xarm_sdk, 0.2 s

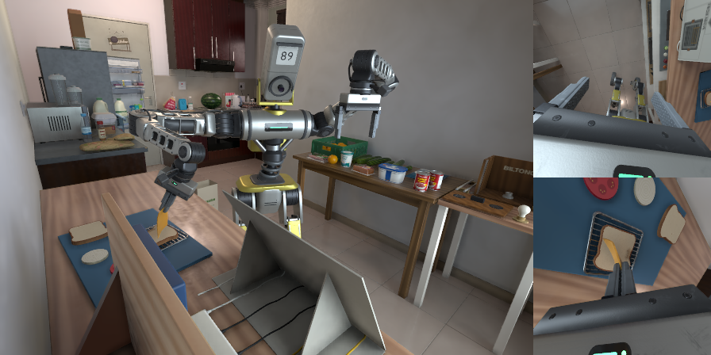R 344 -437 131, -17 -45 -88, -31 -82 48, 2. L 425 151 368, 0 0 -100, 0 -100 0, 110. Base. Camera 1183 -336 517, -91 25 -33, 25 97 3
right.set_servo_cartesian([344.4, -436.5, 131.3, 151.5, 0.0, -21.0])
right.set_gripper_position(16)
left.set_servo_cartesian([425.3, 150.5, 368.2, 179.9, -0.1, 0.1])
left.set_gripper_position(850)
base.move(0.0, 0.0, 0.0)

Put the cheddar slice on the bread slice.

right.set_servo_cartesian([323.6, -463.3, 132.3, 151.5, 0.0, -34.0])
right.set_gripper_position(42)
left.set_servo_cartesian([425.4, 150.6, 368.0, 180.0, -0.1, 0.1])
